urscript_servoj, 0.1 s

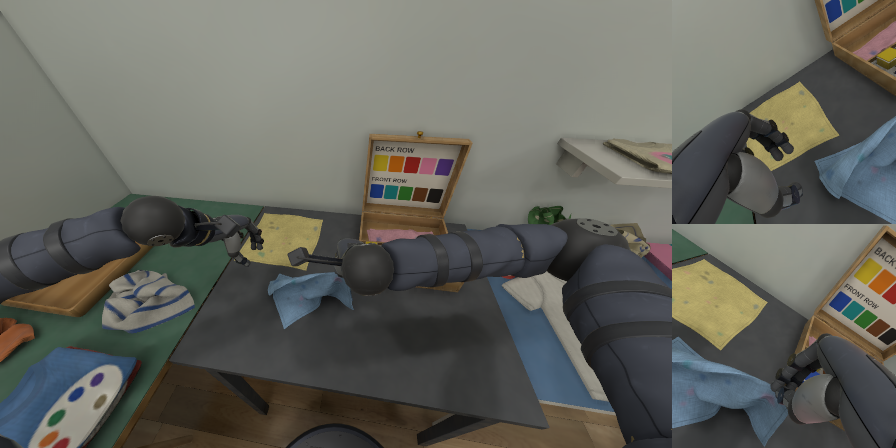R joints 84 21 -93 124 -140 91 -74, 452 25 931, 9 15 -98, 100 0 9, 0, tips 14 48 121, 22 52 124, 4 55 125, -10 43 56, -22 42 51. L joints 74 75 -73 132 62 -64 58, 464 236 965, 1 -16 -99, -99 11 -3, 34, tips 15 -23 124, 24 -71 125, 6 -71 125, -10 -40 66, -22 -39 59. Torso joints 652. Base. Head 5 42. Camera 134 8 1371, 74 7 -67, 9 -100 0
servoj([1.4735, 0.3697, -1.6240, 2.1682, -2.4414, 1.5899, -1.2908]) # right
rq_move(255) # right
set_thumb([0.014, 0.048, 0.121]) # right
set_index([0.022, 0.052, 0.124]) # right
set_middle([0.004, 0.055, 0.125]) # right
set_ring([-0.010, 0.043, 0.056]) # right
set_little([-0.022, 0.042, 0.051]) # right
servoj([1.2933, 1.3135, -1.2659, 2.3034, 1.0877, -1.1120, 1.0168]) # left
rq_move(166) # left
set_thumb([0.015, -0.023, 0.124]) # left
set_index([0.024, -0.071, 0.125]) # left
set_middle([0.006, -0.071, 0.125]) # left
set_ring([-0.010, -0.040, 0.066]) # left
set_little([-0.022, -0.039, 0.059]) # left
set_torso([0.652])
set_base([0.000, 0.000, 0.0000])
set_head([0.0879, 0.7314])

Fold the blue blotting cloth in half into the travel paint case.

servoj([1.4534, 0.4111, -1.6510, 2.2092, -2.4783, 1.5816, -1.2776]) # right
set_thumb([0.019, 0.071, 0.108]) # right
set_index([0.020, 0.039, 0.118]) # right
set_middle([0.005, 0.040, 0.116]) # right
set_ring([-0.011, 0.042, 0.056]) # right
servoj([1.2745, 1.2930, -1.2748, 2.3343, 1.0377, -1.1248, 1.0702]) # left
rq_move(147) # left
set_thumb([0.015, -0.018, 0.124]) # left
set_index([0.024, -0.074, 0.125]) # left
set_middle([0.006, -0.075, 0.125]) # left
set_little([-0.021, -0.039, 0.059]) # left
set_head([0.0895, 0.7318])
